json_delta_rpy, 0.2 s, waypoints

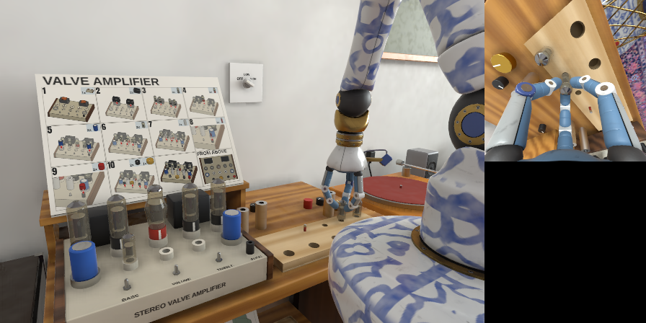R 405 -109 865, 1 0 -100, -43 90 -1, 16, tips 0 -15 146, 15 9 146, -14 8 146. Base. Camera -84 456 1151, 84 -48 -25, -49 -87 1

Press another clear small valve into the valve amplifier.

{"arm": {"position": {"x": 0.4, "y": 5.7, "z": 21.1}, "grip": 0.01, "thumb": {"thumb_x": 0.0, "thumb_y": 8.2, "thumb_z": -3.9}, "index": {"index_x": -11.0, "index_y": -6.7, "index_z": -6.0}, "middle": {"middle_x": 10.5, "middle_y": -5.9, "middle_z": -5.8}}, "base": {"forward": 0.1, "left": 0.1, "turn_left": 0.0}}
